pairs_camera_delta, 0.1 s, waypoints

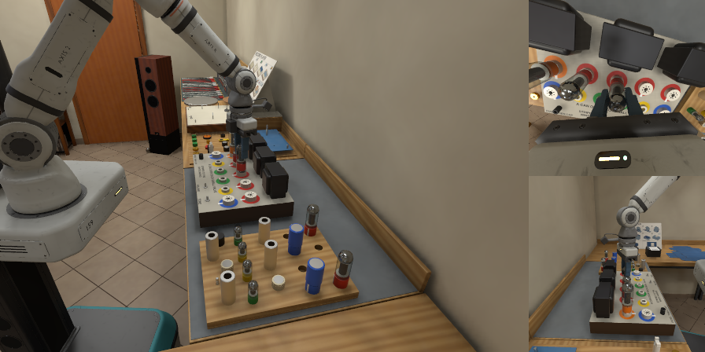R -73 -75 946, -3 88 48, 54 41 -73, 29. Base. Camera 532, 3 -88 -48

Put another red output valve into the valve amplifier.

position x=-1 y=+9 z=+4 rotation rx=+0.1 ry=-0.5 rz=-0.2 grip=-28 | base forward=+0 left=+0 turn_left=-0.1
